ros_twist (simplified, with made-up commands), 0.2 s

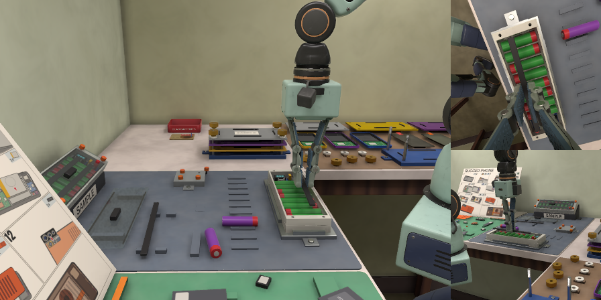R 291 120 892, 0 0 -100, 78 62 0, 9. Base. Camera -9 705 1146, 62 -72 -30, -76 -65 0

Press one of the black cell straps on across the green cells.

twist: {linear: {x: -0.017, y: 0.008, z: -0.036}, angular: {x: 0.03, y: 0.01, z: 0.21}}
gripper: {position: 0.000}
cmd_vel: {linear: {x: 0.000, y: 0.000}, angular: {z: 0.00}}
